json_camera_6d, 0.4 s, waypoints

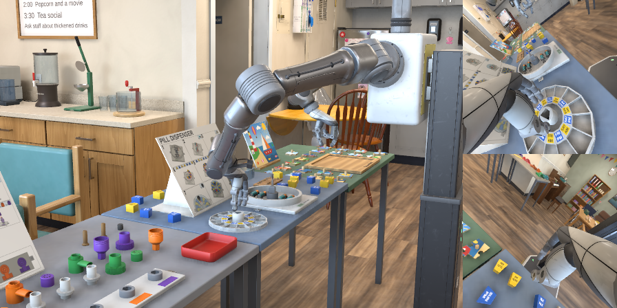R 391 -43 2359, 0 98 20, 96 6 -28, 14, tips 15 29 134, 17 72 135, 7 47 80, -11 44 71. L 25 166 1902, 0 98 19, -32 18 -93, 52, tips 13 -18 134, 25 -86 135, 6 -86 135, -11 -87 131. Base. Camera 600, 0 -98 -20
{"right": {"position": [0.391, -0.043, 2.359], "rotation": [0.286, -0.187, 0.940, 0.958, 0.058, -0.280], "gripper": 0.014, "thumb": [0.015, 0.029, 0.134], "index": [0.017, 0.072, 0.135], "middle": [0.007, 0.047, 0.080], "ring": [-0.011, 0.044, 0.071]}, "left": {"position": [0.025, 0.166, 1.902], "rotation": [0.947, 0.058, -0.315, -0.320, 0.180, -0.930], "gripper": 0.052, "thumb": [0.013, -0.018, 0.134], "index": [0.025, -0.086, 0.135], "middle": [0.006, -0.086, 0.135], "ring": [-0.011, -0.087, 0.131]}, "base": [0.000, 0.000, 0.000]}

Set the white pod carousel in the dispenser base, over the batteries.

{"right": {"position": [0.391, -0.043, 2.359], "rotation": [0.286, -0.187, 0.940, 0.958, 0.057, -0.280], "gripper": 0.013, "thumb": [0.015, 0.029, 0.134], "index": [0.016, 0.072, 0.135], "middle": [0.007, 0.047, 0.081], "ring": [-0.011, 0.044, 0.071]}, "left": {"position": [0.024, 0.169, 1.903], "rotation": [0.948, 0.061, -0.314, -0.320, 0.183, -0.930], "gripper": 0.056, "thumb": [0.013, -0.016, 0.134], "index": [0.025, -0.086, 0.135], "middle": [0.006, -0.086, 0.135], "ring": [-0.011, -0.086, 0.131]}, "base": [0.000, 0.000, 0.000]}
